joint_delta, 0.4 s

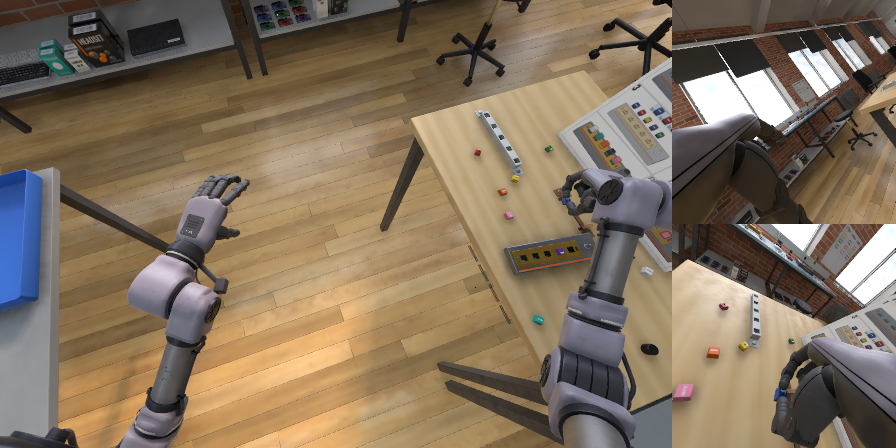R joints 31 27 80 26 -75 -3, 619 -464 61, 0 0 -100, 100 -3 0, 4, tips 15 31 108, 22 55 110, 5 45 63, -12 43 55, -28 40 51. L joints -25 11 138 7 -36 6, 428 271 108, 63 -10 -77, -77 5 -63, 96, tips 15 12 123, 26 -105 124, 5 -106 125, -16 -106 122, -40 -102 103. Torso joints 455. Base. Camera 215 11 683, 36 7 -93, 20 -98 0

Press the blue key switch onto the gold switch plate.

R495446515333478684496t501510496i499491495m500500500r500500500l500500500 Li500500500m500500500 B500500500
